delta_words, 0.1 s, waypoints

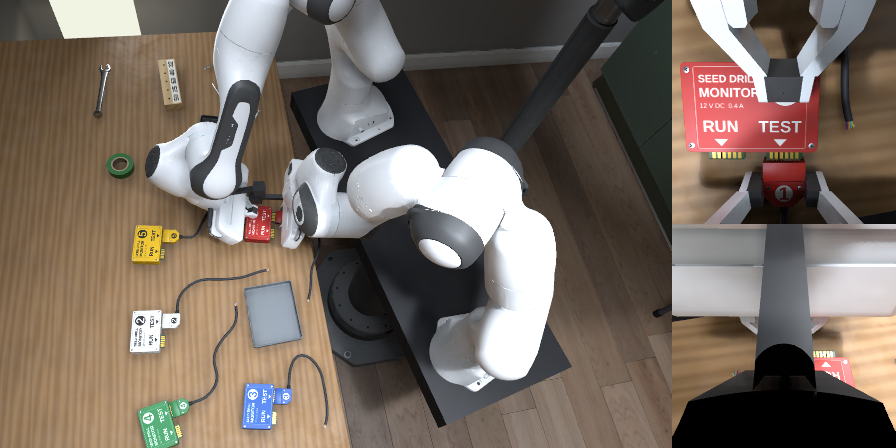R -35 1219 622, 72 69 0, 0 0 -100, 0. L 44 1237 622, -28 96 0, 1 0 100, 31. Camera 1254, 12 89 44, 99 -14 0

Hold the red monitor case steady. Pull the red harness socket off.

R left 1 down 7 away 1 tipleft 1 open 1 L right 7 away 1 tipaway 0 close 31
